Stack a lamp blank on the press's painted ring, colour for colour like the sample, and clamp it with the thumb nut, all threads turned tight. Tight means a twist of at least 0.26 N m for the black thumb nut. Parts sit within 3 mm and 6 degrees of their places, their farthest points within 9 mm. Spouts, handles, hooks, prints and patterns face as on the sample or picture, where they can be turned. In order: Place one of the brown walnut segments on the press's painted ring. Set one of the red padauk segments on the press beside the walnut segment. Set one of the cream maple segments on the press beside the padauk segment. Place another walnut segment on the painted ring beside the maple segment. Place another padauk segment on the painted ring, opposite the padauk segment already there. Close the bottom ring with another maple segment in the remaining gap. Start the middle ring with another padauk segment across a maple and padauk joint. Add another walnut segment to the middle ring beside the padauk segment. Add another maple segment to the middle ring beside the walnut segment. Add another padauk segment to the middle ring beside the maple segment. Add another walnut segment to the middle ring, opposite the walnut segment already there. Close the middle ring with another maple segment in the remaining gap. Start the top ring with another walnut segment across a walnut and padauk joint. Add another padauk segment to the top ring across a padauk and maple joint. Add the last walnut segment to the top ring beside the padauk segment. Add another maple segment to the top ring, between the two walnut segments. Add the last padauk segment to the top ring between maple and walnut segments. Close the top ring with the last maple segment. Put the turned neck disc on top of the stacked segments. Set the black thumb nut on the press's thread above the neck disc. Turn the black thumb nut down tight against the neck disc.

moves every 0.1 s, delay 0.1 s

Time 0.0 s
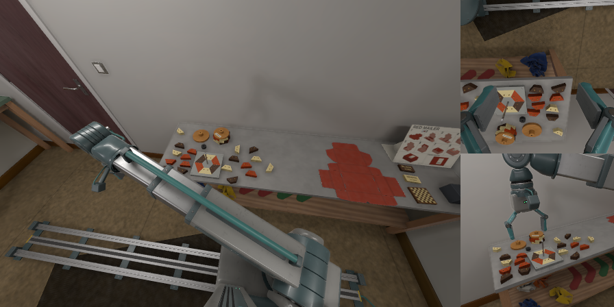C553 R408635325500600500401500515096e429585314

hold
R500503503500498500500
R501509508500495500460
R503521518500489500460
R506534529500482500460
R508546539500475500463
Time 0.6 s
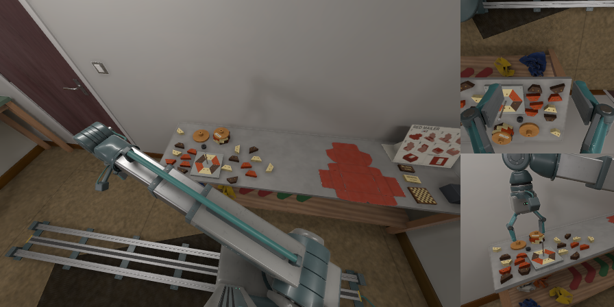C553 R409638328500600500400500508074e430589318

R509554547500471500500
R509559550500468500500
R509561552500467500500
R510561553500466500500
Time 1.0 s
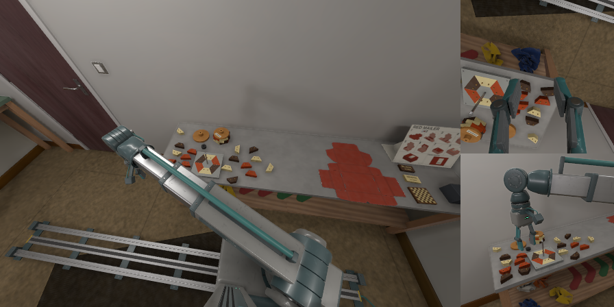C553 R411656343500600499403500476044e432605331

R510561553501466500500
R510561553501466500500
R510561553501466500500
R510561553500466500500
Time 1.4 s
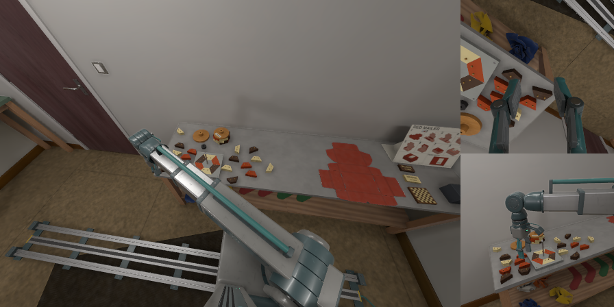C553 R415676360500600500419500442044e434622346

R510561553500467500500
R510560550500468500500
R509557548501469500500
R508547540501474500500
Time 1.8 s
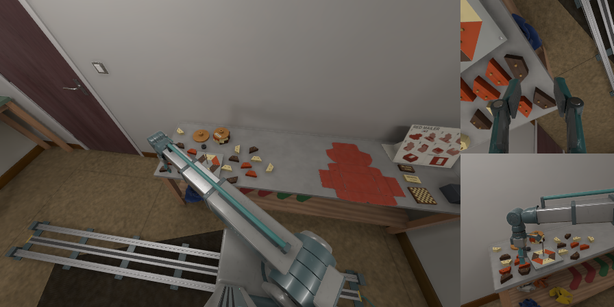C553 R418695377500600499445500416044e436638361

R506534530501480500500
R504520518500488500500
R502510509
hold
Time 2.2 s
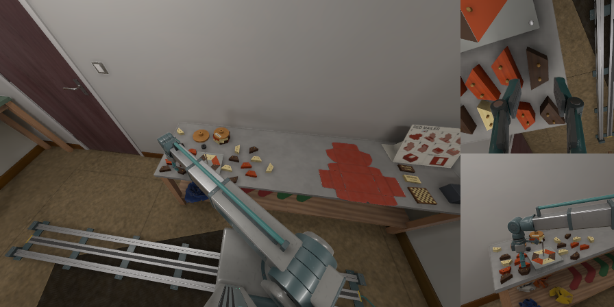C553 R420707386500600500465500406044e437646368

R500501501
hold
hold
R499504498
R499508496500500500496
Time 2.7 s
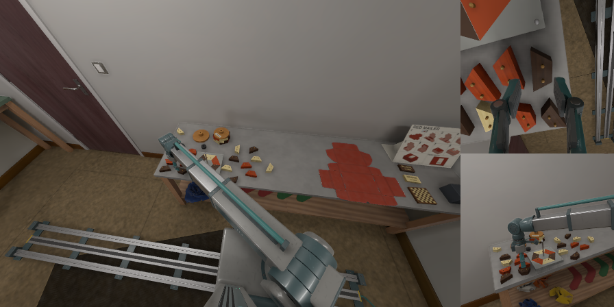C553 R420707387500600500466500406044e437647369

R499511494
R499513494
R499516496
R499520498
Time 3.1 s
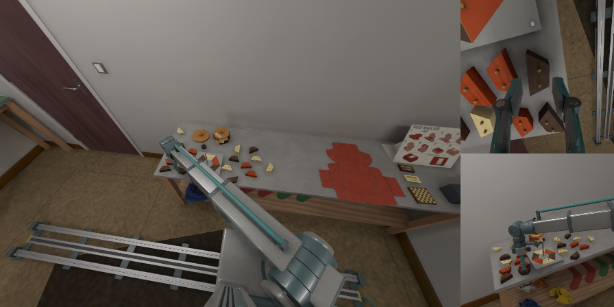C553 R420711385500600500466500406040e436650367

R499523499
R499524500
R500520500
R500515500500500500460
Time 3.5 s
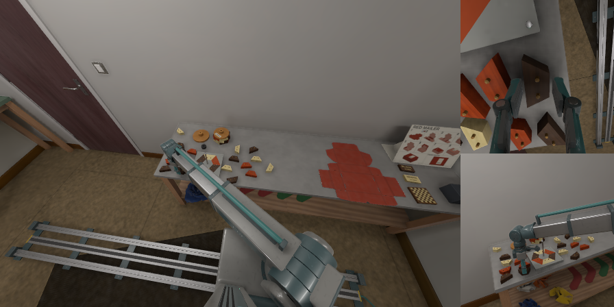C553 R419719385500600500466500406040e436657367

R500508500
hold
hold
hold
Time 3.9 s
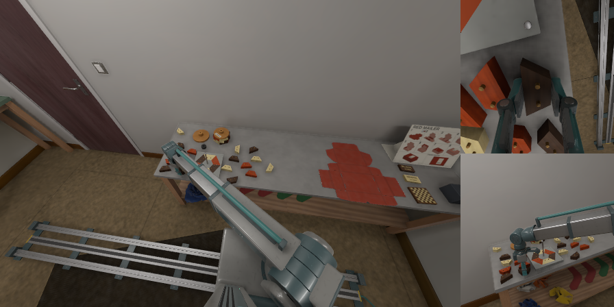C553 R419721385500600500466500406033e436658367

hold
R500500500
R501495500500499500500
R504488500500497500500
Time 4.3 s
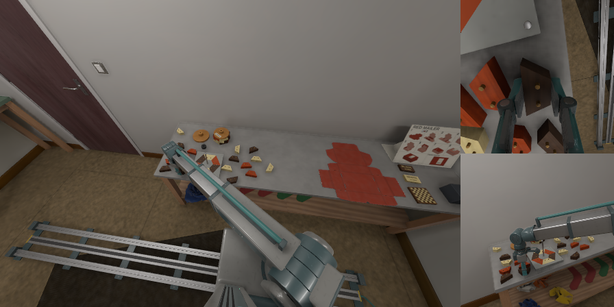C553 R419720385500600500466500406032e436658367

R514475502500488500500
R525465505500478500500
R539459512500464500500
R549461519500453500500
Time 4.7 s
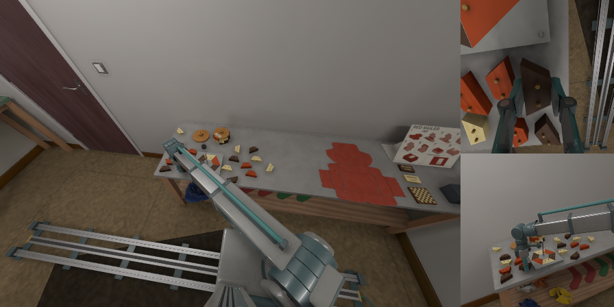C553 R426711386500600500485500401032e442650368

R554471527500445500500
R553484534500441500500
R547498539500442500500
R540507541500446500500
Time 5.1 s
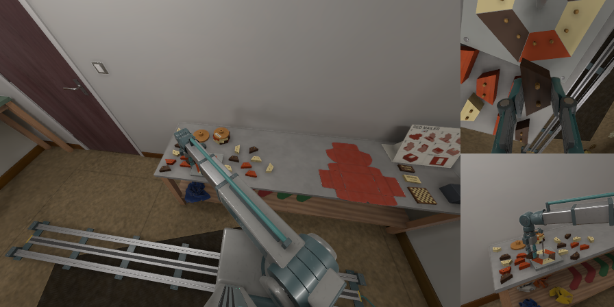C553 R443704396500600500546500411032e457644376

R530510536501457500500
R520509527501469500500
R510506516
R504503508500492500500
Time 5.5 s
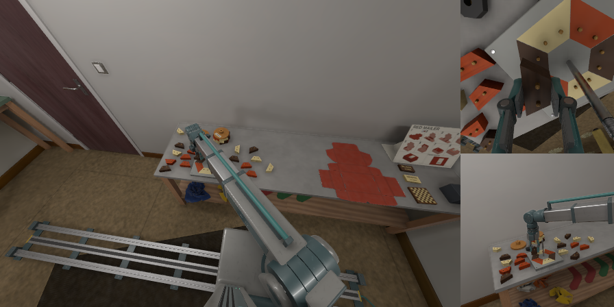C553 R451707405500600500577500436032e464646384

R501501503
R500500500500499500500
hold
hold
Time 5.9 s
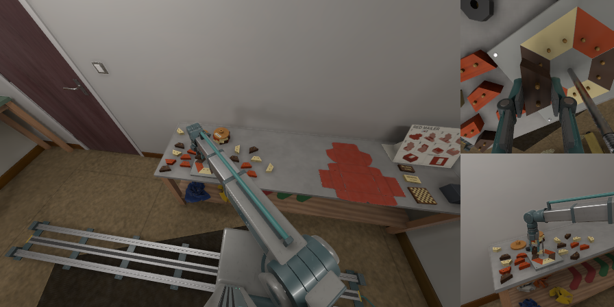C553 R451707406500600500578500438032e464647385

hold
R501509499
R502518498
R503523498
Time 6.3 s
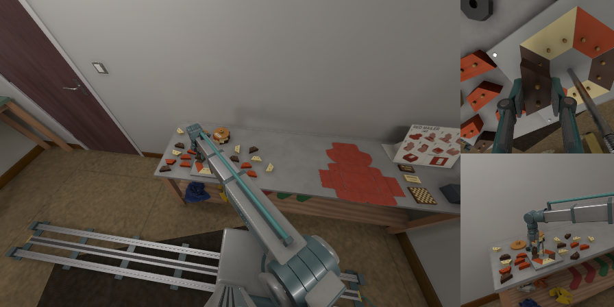C553 R451709406500600500578500438032e464648385

R502521498
R502515499
R501511500
R500509500
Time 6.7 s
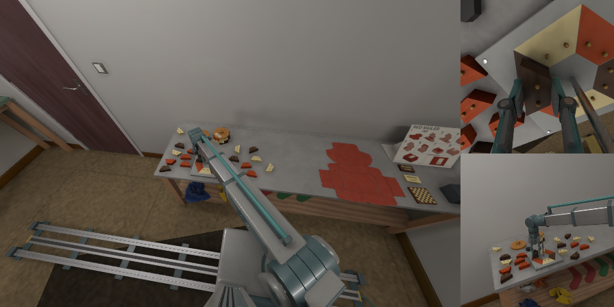C553 R452715405500600500578500438032e465653384

R500507500
hold
hold
R500503500500500500510
hold
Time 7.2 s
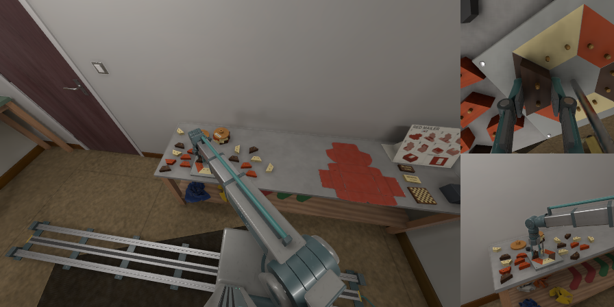C553 R452716406500600500578500438032e465654385

hold
hold
R500498499
R500489500
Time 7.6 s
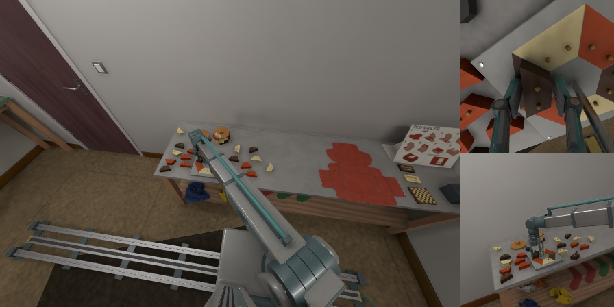C553 R452717405500600500578500438042e465655384

R499478500500501500500
R493469502500507500500
R483467504500515500500
R465475509500530500500
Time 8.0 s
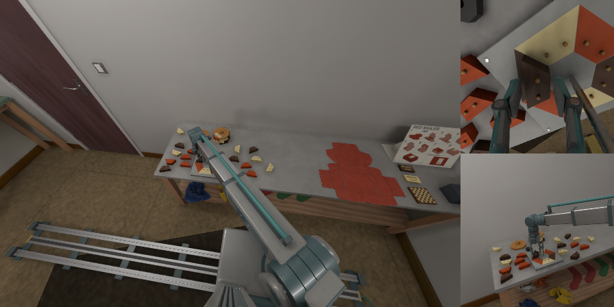C553 R451710406500600500576500435042e463648385

R449487514500544500500
R438501517500555500500
R435510517500557500500
R446516514500548500500
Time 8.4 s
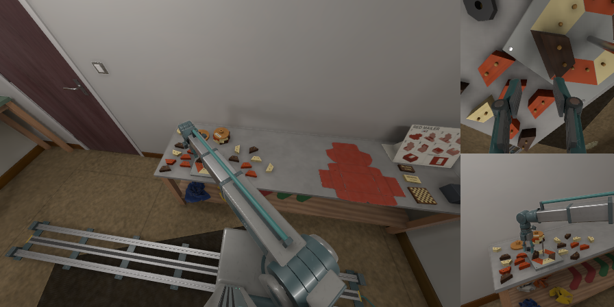C553 R435706410500600500538500408042e447646390

R461517510500535500500
R478513506500521501500
hold
hold
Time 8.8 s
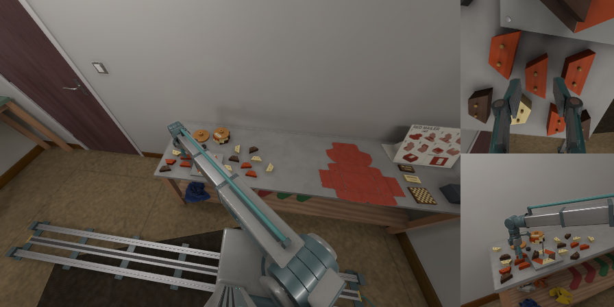C553 R423711413500600500500500400042e438650394

hold
hold
R500508500
R500516500
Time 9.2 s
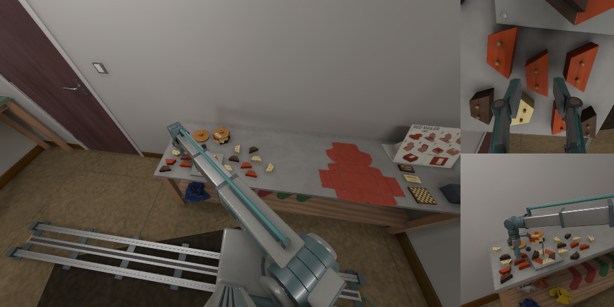C553 R423711414500600500499500400042e438651394

R500523500
R500524500
R501520500
R500514501500500500460
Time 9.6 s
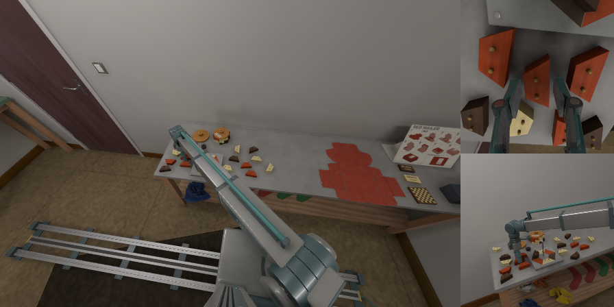C553 R423719413500600500499500400042e438657394

R500509500500500500460
R500504500500500500460
hold
R500500500500500500465
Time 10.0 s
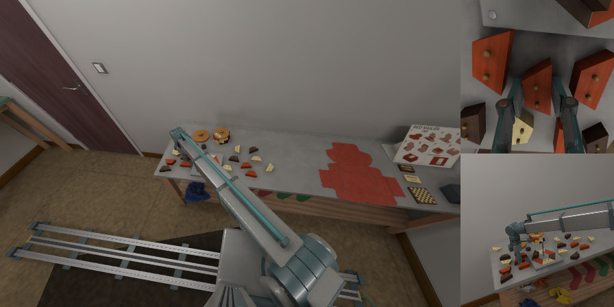C553 R423721414500600500499500400033e438659394

hold
R500499500
R501494499
R503487498500503500500
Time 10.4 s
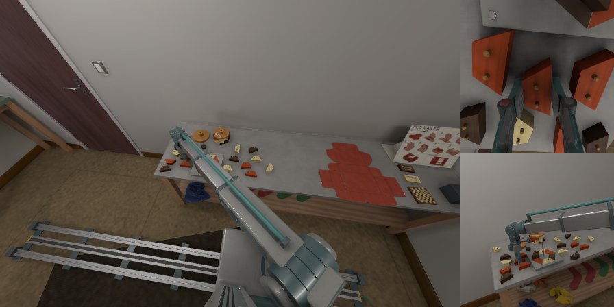C553 R423721414500600500499500400032e438659394

R509475493500511500500
R516465488500521500500
R527460479500534500500
R535461473500544500500
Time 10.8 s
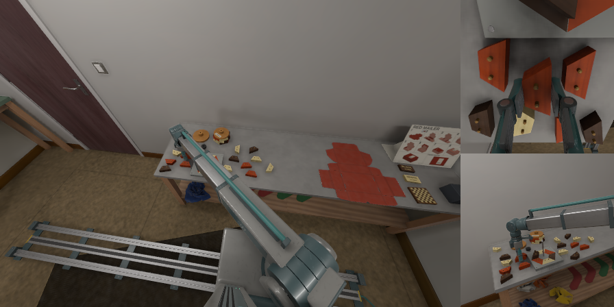C553 R427711410500600500480500402032e442650390

R542472468499552500500
R544484466500555500500
R543497467499555500500
R539506469500551499500
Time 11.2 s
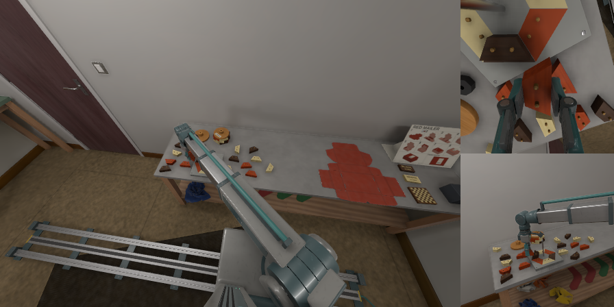C553 R440704400500600500429500430032e455644379

R531510476499540500500
R522509483500529500500
R512506491500516500500
hold
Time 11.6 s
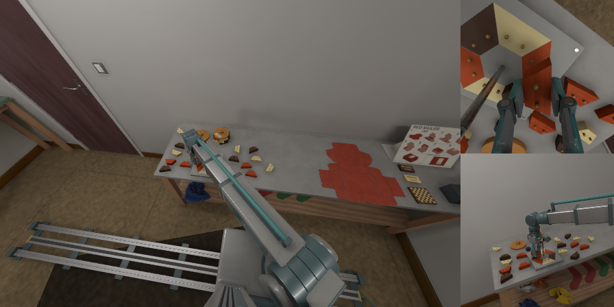C553 R449707393500600500408500461032e463646373

hold
hold
hold
R502509500
R503518501
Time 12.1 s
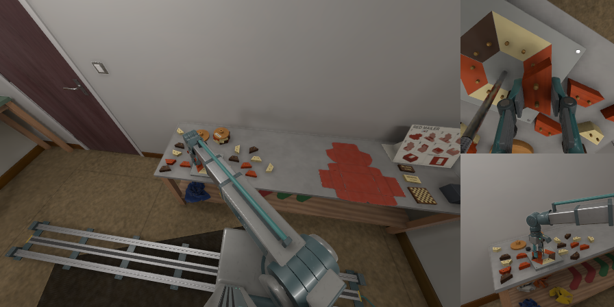C553 R449707393500600500407500463032e463647372

R504523501
R503520502
R502515501
R501511501
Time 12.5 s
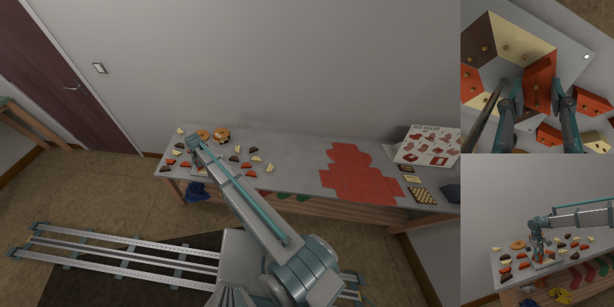C553 R450714393500600500407500463032e464652373

R501508500
R500505500500500500510
R500503500
hold
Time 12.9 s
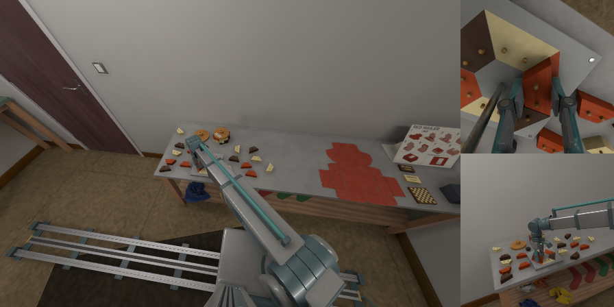C553 R450716393500600500407500463036e464654373

hold
R500498500
R500489500
R500475500
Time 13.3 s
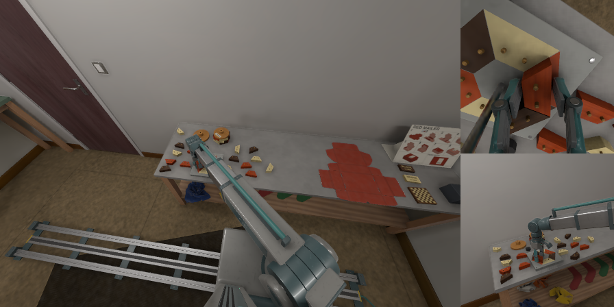C553 R450716393500600500407500463042e464654373

R500455500
R500437500
R500426500500501500500
R502425498500502500509
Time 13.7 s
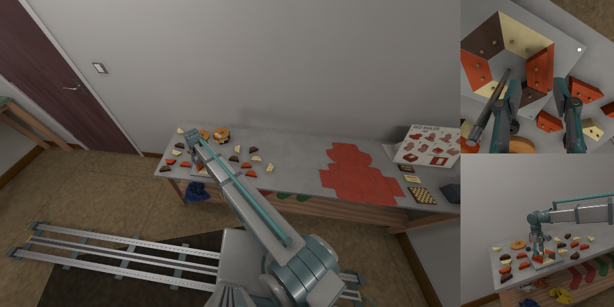C553 R450699393500600500407500463042e464639373

R506439493500509500500
R512457487500518500500
R522479480500532500500
R530497475500544500500
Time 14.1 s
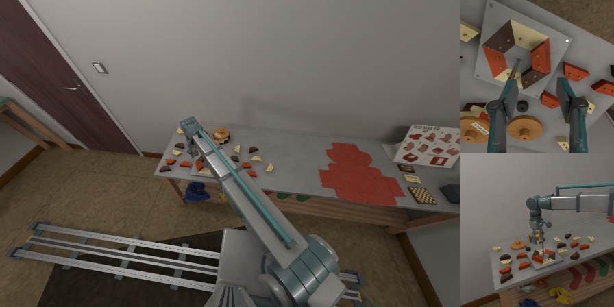C553 R455682389500600500401500485051e467625369

R537512474499553500500
R539522476499557500500
R541529481500559500500
R542532487500560500500
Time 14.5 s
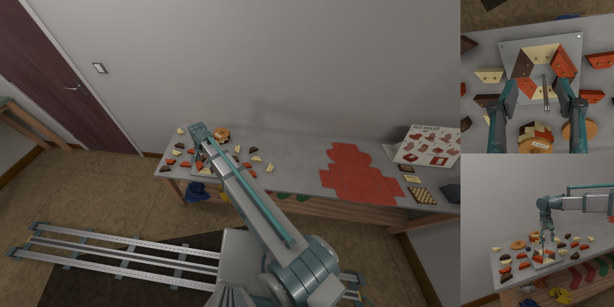C553 R465687382500600500408500538051e479629361

R543534494500560500500
R543535500500560500500
R543535507500560500500
R543535513500560499500
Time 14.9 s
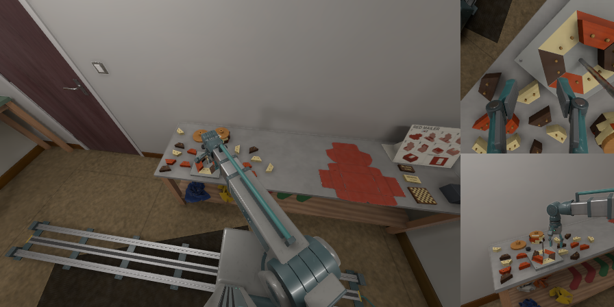C553 R479699381500600500451500587051e491639359

R542533519500558500500
R539530522500553500500
R531524520500542500500
R522517516500530499500
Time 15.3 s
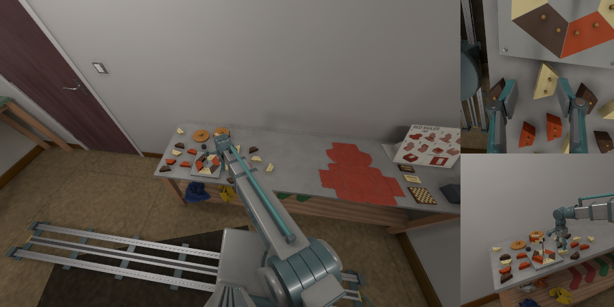C553 R492709387499600500510500600051e501647364

R512510509500517499500
hold
hold
hold
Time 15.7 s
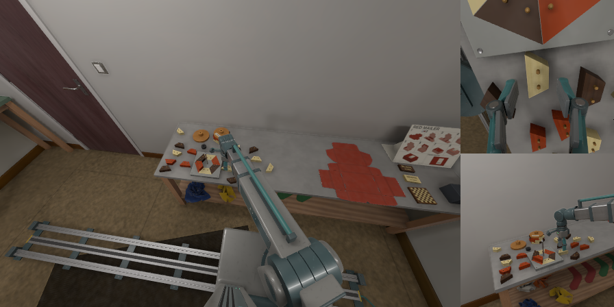C553 R495711389500600500524500597051e504649367

hold
R500507500
R501515500
R501522501
R501524501
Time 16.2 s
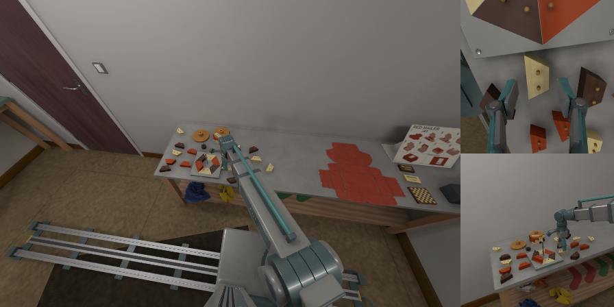C553 R495714390500600500524500597051e504652367

R500520500
R500515500500500500460
R500509500500500500460
R500504500500500500460
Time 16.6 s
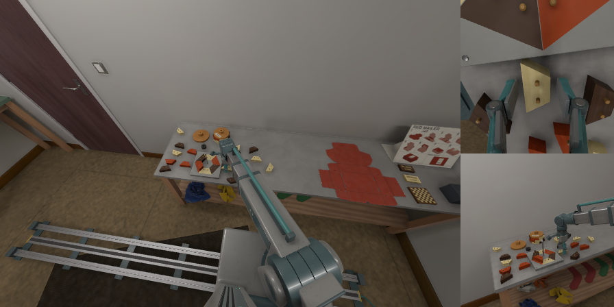C553 R495720390500600500524500597051e504657367

hold
R500500500500500500460
R500500500500500500467
hold
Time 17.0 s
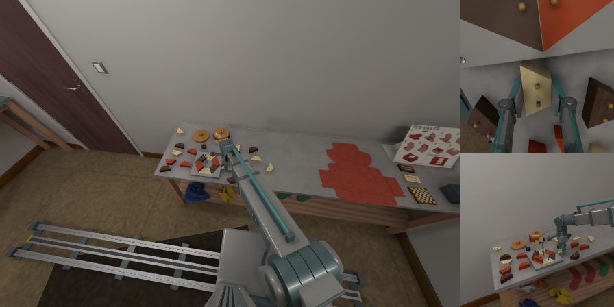C553 R495721390500600500524500597032e504657367

hold
R500498500
R500490500
R498478499
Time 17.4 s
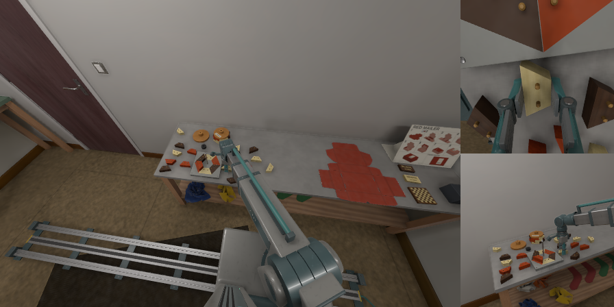C553 R495721390500600500524500597032e504657367

R491463498
R480455496500498500500
R459459494500497500500
R439471491500495500500
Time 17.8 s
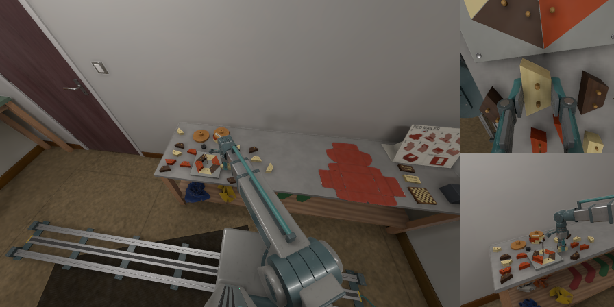C553 R492709389500600500523500597032e499646366

R425487489500494500500
R422497488500493500500
R435506489
R453511492500496501500
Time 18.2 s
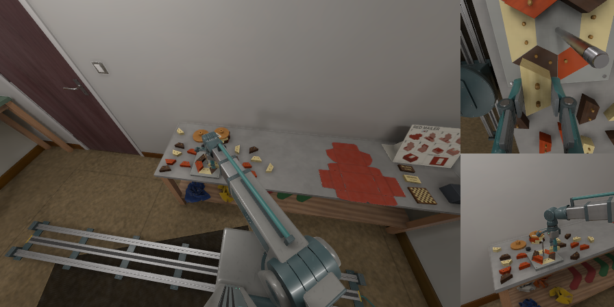C553 R469704386501600500517500599032e479644364

R474510496
hold
R496502499
hold
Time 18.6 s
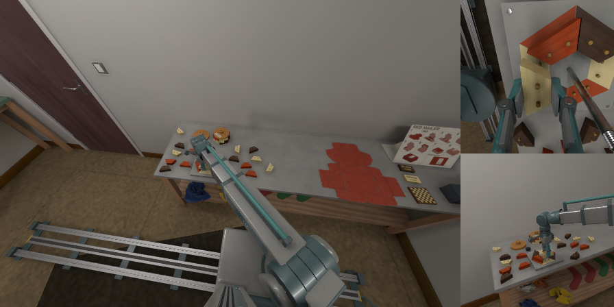C553 R460707384500600500514500599032e473646364

hold
hold
R501510502
R501519504
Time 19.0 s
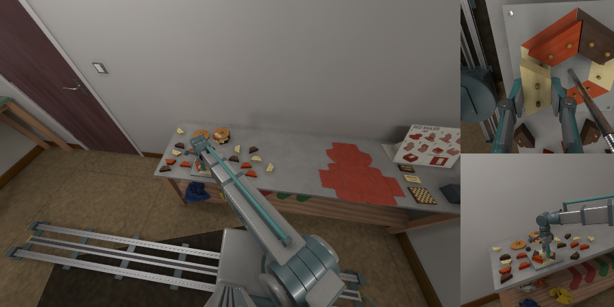C553 R460708384500600500514500599032e473646363

R501523504
R501520504
R501515502
R501511501
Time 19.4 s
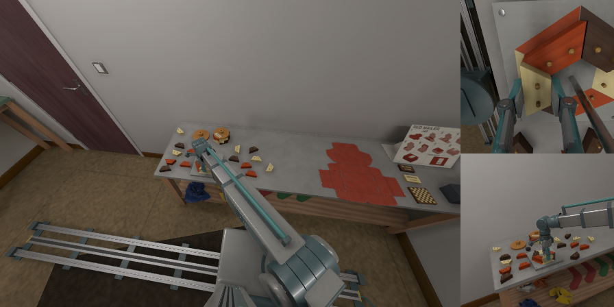C553 R460714385500600500514500599032e473652365

R500508500
R500505500500500500510
R500503500
hold
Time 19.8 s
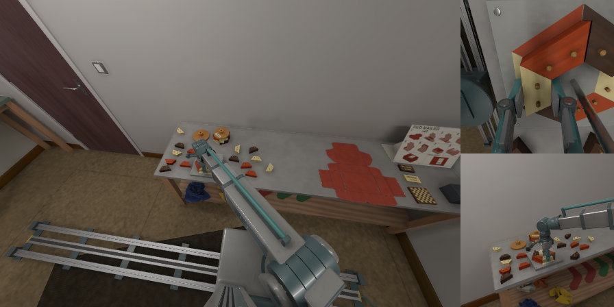C553 R460716386500600500514500599037e473654365

hold
R500498500
R500489500
R500476500
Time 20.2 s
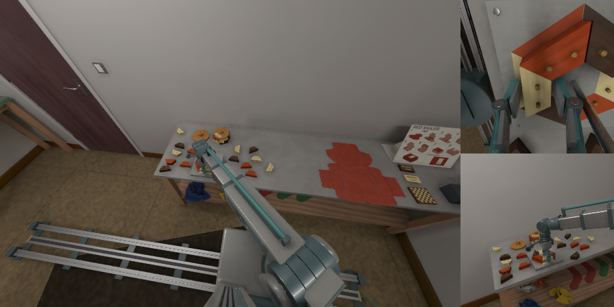C553 R460716386500600500514500599042e473654365

R500455500
R501439500
R509438498
R520449496500501500509
